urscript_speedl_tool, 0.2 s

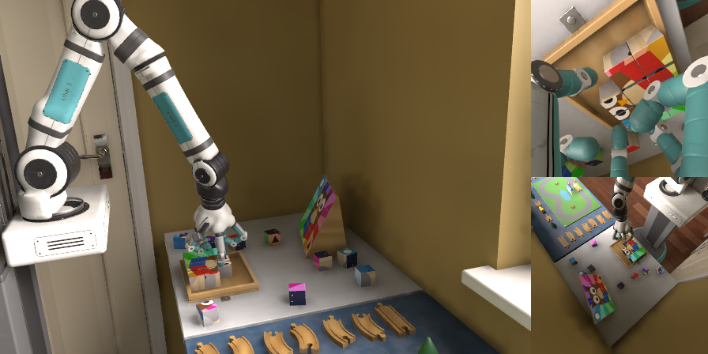R -161 526 1208, -6 95 29, -30 -30 91, 51, tips 0 -47 146, 26 -8 108, 15 21 147, -16 22 146, -25 -8 108. Base. Camera 631, -2 27 96, 100 6 0

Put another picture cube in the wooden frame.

speedl(in_tool([0.119, -0.241, -0.056, 0.58, 0.08, -0.42]), a=5)
rq_move(173)
set_thumb([0.000, 0.000, 0.000])
set_index([0.000, 0.000, 0.000])
set_middle([0.000, 0.000, 0.000])
set_ring([0.000, 0.000, 0.000])
set_little([0.000, 0.000, 0.000])
set_base([0.000, 0.000, 0.00])
